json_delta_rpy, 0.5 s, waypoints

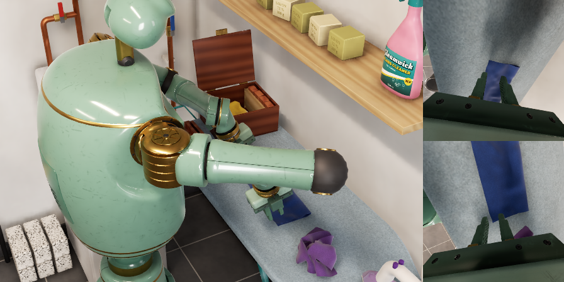R 376 -130 917, 31 15 -94, 95 -5 30, 23. L 382 56 943, 37 -12 -92, 93 5 36, 29. Base. Camera -268 -1173 2016, 33 75 -58, 91 -41 -1

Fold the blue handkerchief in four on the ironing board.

{"right": {"position": {"x": -8.6, "y": -6.3, "z": 24.8}, "rotation": {"roll": -0.3, "pitch": 5.0, "yaw": -0.1}}, "left": {"position": {"x": 20.0, "y": -16.4, "z": 20.8}, "rotation": {"roll": 0.5, "pitch": 7.7, "yaw": 17.5}, "grip": 0.37}}
